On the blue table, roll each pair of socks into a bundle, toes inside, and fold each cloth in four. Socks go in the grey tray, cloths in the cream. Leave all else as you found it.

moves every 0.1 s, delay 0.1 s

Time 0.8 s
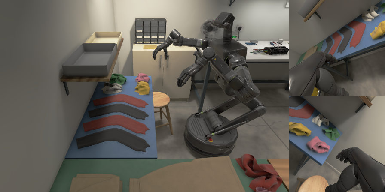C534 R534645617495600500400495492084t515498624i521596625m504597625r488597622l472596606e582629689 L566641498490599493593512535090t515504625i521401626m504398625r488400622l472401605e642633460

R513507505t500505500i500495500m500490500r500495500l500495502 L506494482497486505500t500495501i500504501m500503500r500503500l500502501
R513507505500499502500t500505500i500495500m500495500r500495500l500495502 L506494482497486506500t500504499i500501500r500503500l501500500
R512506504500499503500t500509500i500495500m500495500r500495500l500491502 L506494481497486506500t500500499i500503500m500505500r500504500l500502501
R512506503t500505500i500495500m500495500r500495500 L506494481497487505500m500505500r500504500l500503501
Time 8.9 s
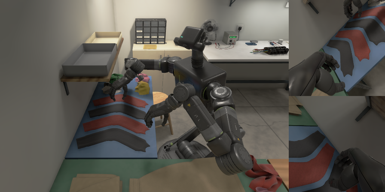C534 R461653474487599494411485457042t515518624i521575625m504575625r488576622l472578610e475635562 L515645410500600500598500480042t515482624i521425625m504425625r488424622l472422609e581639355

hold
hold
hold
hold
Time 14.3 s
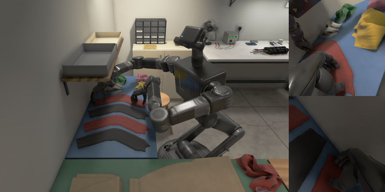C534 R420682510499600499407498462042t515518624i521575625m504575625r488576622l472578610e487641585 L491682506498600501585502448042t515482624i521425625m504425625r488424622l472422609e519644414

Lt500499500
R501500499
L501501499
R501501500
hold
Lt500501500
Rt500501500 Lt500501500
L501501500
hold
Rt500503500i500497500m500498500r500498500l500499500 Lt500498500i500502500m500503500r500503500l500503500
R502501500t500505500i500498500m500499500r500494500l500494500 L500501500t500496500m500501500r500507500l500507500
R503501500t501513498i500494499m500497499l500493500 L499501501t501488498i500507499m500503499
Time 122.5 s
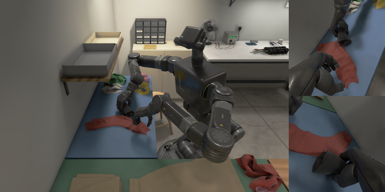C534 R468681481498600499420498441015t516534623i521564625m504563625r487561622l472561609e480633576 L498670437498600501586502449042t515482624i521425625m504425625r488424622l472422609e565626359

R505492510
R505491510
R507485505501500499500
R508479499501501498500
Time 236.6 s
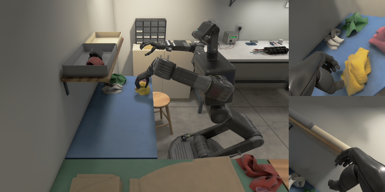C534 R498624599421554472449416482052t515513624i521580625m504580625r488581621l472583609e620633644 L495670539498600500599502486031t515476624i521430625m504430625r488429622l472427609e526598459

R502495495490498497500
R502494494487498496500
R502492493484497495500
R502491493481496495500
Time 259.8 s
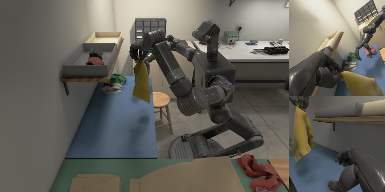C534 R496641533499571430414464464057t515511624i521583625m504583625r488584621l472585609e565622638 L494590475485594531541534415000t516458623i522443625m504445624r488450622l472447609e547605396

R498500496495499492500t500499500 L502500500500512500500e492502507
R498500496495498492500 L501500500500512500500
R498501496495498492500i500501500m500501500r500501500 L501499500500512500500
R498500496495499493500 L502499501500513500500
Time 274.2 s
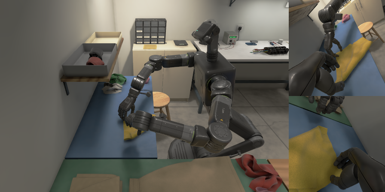C534 R475683463499600499435499424026t515526624i521568625m504567625r488568621l472570609e520630556 L491663418494598517534518408040t515481624i521425625m504425625r488425622l472423609e573634377

hold
hold
hold
hold
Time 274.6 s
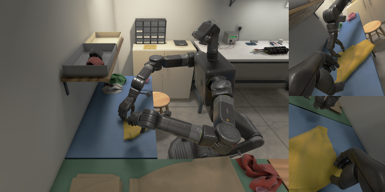C534 R475683463499600499435499424026t515526624i521568625m504567625r488568621l472570609e520630556 L493661419491598518541520411041t515481624i521425625m504425625r488425622l472423609e578633375

hold
R501499502 L502498501
hold
R502499502t500500501
hold
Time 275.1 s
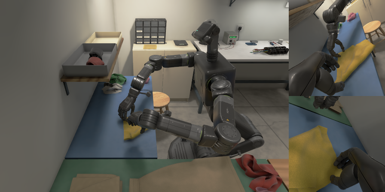C534 R475683463499600499435499424026t515526624i521568625m504567625r488568621l472570609e520630556 L493661419491598518541520411041t515481624i521425625m504425625r488425622l472423609e578633375

R501499501
hold
R501498501500498500500 L503500506499496499500t501498500i500501500r500501500l500501500
R501495500500496500500 L507501514498490499500t501494500i500503500m501501500
R500493500499494501500 L511501520498486499500t501500500i499500500m501500500r500503500l500503500
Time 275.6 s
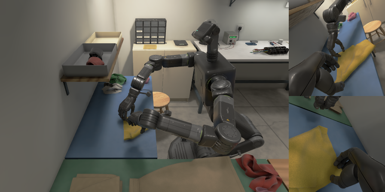C534 R475682463499600499435499424026t515527625i521568625m504567625r488568621l472570609e520630556 L493661419492598518543519412040t515481624i521425625m504425625r488425622l472423609e579633375

R501491500499493501500t500500499 L513502522498485499500t500496500i500502500m500501500
R501492501500494500500 L512503522498485499500t500499500i500502500m500502500
R501492500500494500500 L511502521499485499500t500499500i500501500m499500500r500502500l500502500
R500494500500492500500 L510503521499484499500t500495499i500503500m500501500r500502500l500502500
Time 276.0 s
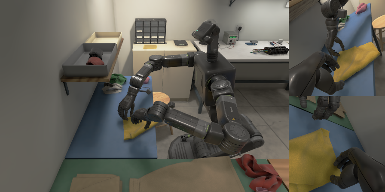C534 R475680463499600499443498418026t515526624i521568625m504567625r488568621l472570609e520630556 L498663428490599512561516423035t515477624i521428625m504426625r488428622l472426609e586631373

R500496500500489500500e500500496 L508504521499484498500t500499500m500504500l500502500
R501498499500488500500 L506505522500484498500t500498500i500501500m500501500r500502500l500502500
R501498499500488500500 L505505522500484498500t500495499i500503499m500502500
R501498500500488500500 L505504521500484498500t500502500i500499500m500499500
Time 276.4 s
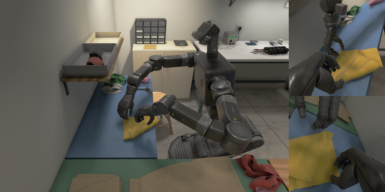C534 R475678462499600499455499410026t515526624i521568625m504567625r488568621l472570609e520630555 L501665436490599509578513439030t515475624i521430625m504429625r488430622l472428609e587631372

R500498500500487500500 L505504521499484498500t500498500i500502500m500501500
R501498500500487500500 L505505521499483498500t499502501i500500501m500502500r500501500l500501500e483503504
R501498500499488500500 L505505521500483498500i500500501m500501500
R501498500499488500500t500502500i500501500 L505505521500484498500t500495499i500503500m500502500
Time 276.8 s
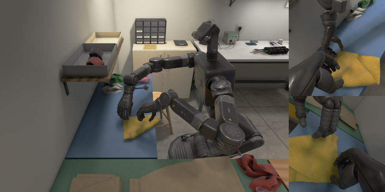C534 R475678462500600499471499404026t515526624i521568625m504567625r488568621l472570609e520632552 L503667444491599506589510457029t515473624i521431625m504429625r488431622l472429609e581632374

R501499500500487500500t501506499i500498500m500499500e502497487 L505506522499484498500t501500500i500501500m500499500
R501498499500487500500t500501500i500501500m499500500 L505506522499484498500t501496499i500504499m500501500r500501500l500501500
R500497500500488501500t500498500i500499500m499500500 L505505521500484498500t500502501i501500500m500502500
R501498500500488500500m500501500 L505505521500483498500t499500500i500502500m500501500
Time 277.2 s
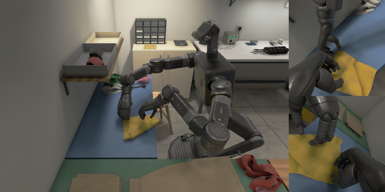C534 R475678461500600498492498400022t515530624i521567625m504567625r488568621l472570609e521632548 L505670454493600503598507483025t516472624i521433625m504430625r488432622l472430609e569636379

R500498500500488500500 L505505521499483498500t500496499i500503499m500501500
R501498499500488500500m501500500 L505505521499484498500t500501500i499500500r500501500l500501500
R501498500500487500500 L505505521499484498500t500497500i500501500m500501500e466506527
R503500500501487500500 L505505521499484498500t500502501i500499501m500502500
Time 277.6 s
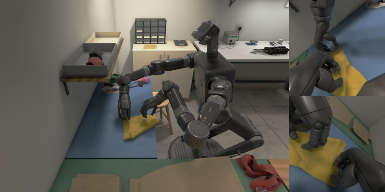C534 R474677461501600498510498401026t515526624i521567625m504567625r488568621l472570609e523632539 L506673462496600501600504507021t515470623i521436625m504432625r488433622l472430609e554641388

R503499500500490501500 L505505521499484498500t500499500i500501500m500501500
R502497501500494501500 L505504516499488499500t500502500i500499500m500502500e478501525
R501497503 L503501508499494500500
L501498502500498500500
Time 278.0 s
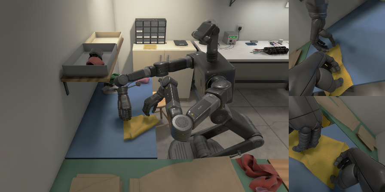C534 R474677460501600498525498403025t515526624i521567625m504567625r488568621l472570609e529629526 L508676470498600499596502529021t515470624i521435625m504433625r488433622l472431609e541643401

hold
L501499501
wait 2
L501500501
hold
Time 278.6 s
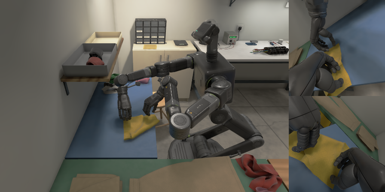C534 R474677460500600499525499403025t515526624i521567625m504567625r488568621l472570609e529628525 L508676471498600499595502531023t515472624i521434625m504434625r488433622l472431609e540642402

L501499501
hold
hold
R501502503500505500500 L500503502
R499505503500510500500 L500508502e501498498
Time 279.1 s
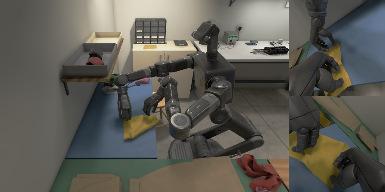C534 R474677460500600499524499403025t515526624i521567625m504567625r488568621l472570609e529628525 L508676471498600500595502531023t515472624i521434625m504434625r488433622l472431609e540642402

R498507505499512500500 L500510503e501496498
R499505503499511500500 L500508502e501496498
R501505502499507500500 L501506501
R501504500 L501504500
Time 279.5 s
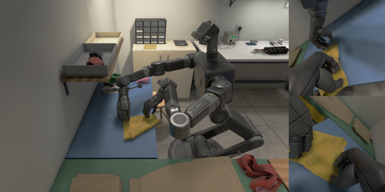C534 R473680461500600498508498400025t515526624i521567625m504567625r488568621l472570609e524633539 L508680471498600499595502531023t515472624i521434625m504434625r488433622l472431609e540641401

R501503501 L501503500
R501502501 L501503501
R501503502 L501503502
R502503501 L501503502
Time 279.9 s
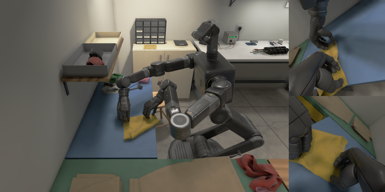C534 R473682461500600498507498400025t515526624i521567625m504567625r488568621l472570609e523634540 L508682471498600499595502531023t515472624i521434625m504434625r488433622l472431609e541642401

hold
Rt500503500r500496500l500496500 Lt500499500i500502500m500502500r500503500l501503500
Rt501507499i500498500m500498500r500495500l500495500 L500501500i500501500m500500501r500506500l501506500
R501500500t501511498i500496499m500497499 Lt501494499i500504499m500501500
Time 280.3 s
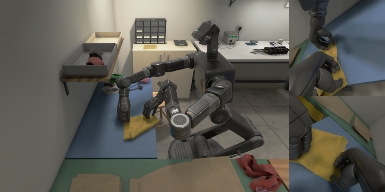C534 R473683461500600498507498400025t515527624i521567625m504567625r488566621l472568609e523635540 L508683471498600500595502531022t515472624i521435625m504435625r488435622l472433609e541643401

R501500499t501510498i500495499m500497499r500497500l501497500 L500501500t501490498i500505499m500502499r500504500l500504500
Ri500496499m500497499r500497500 L499501500t501490498i500505499
R502499500t500504499i500497500l500498500 Li500504499m500502499r500502500l500502500
R502499500m500498500r500498500l500498500 L500500500t500496499i500503499m500502500l500502500
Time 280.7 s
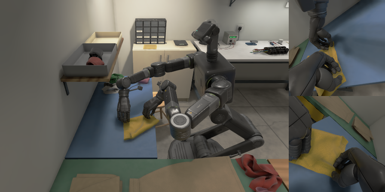C534 R473683461500600498507498400010t516537622i521562624m504564624r488561621l473564609e524635539 L507683471498600500595502531009t516463622i521440624m504437624r488440622l473438609e541643401

R501499500t500503499i500498500m500498500l500498500 Lr500502500
R501499499i500498500m500498500r500498500l500498500 L500499500t500498500i500502500m500502500l500502500
Rt500502500m500498500 L500499500i500502500
R502499500i500498500l500499500 L499499500t500498500m500501500r500501500
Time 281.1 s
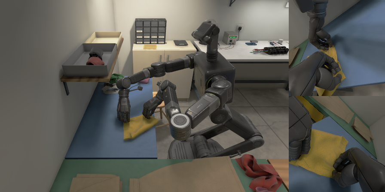C534 R473683460500600498507498400005t516540621i521559624m504561624r488559621l472561609e524635538 L507683471498600499595502530004t516460622i521442624m504440624r488442622l473440609e541643401

Rt500502500m500499500r500498500l500498500 Li500502500m500501501r500502500l500502500
Rt500503499m500498500 Lt500498499i500502500m500502500
R501499501i500498499r500498500l500498500 Lr500502500l500502500
Lt500497500i500502500m500502500r500502500
Ll500501500
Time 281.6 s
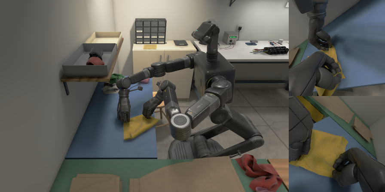C534 R473683460500600498507498400003t516541622i521559624m504559624r488557621l472559609e524635538 L507683471498600499595502531001t516459621i521444624m504442624r488444622l473442609e541643401

Ll500501500
Lt500496499i500504499m500502500r500502500l500502500
L501500501l500502500
R501498501501501500500 L501499501500501500500
R501493503501503500500 L502494500500503499500t500496499m500501500r500501500l500501500
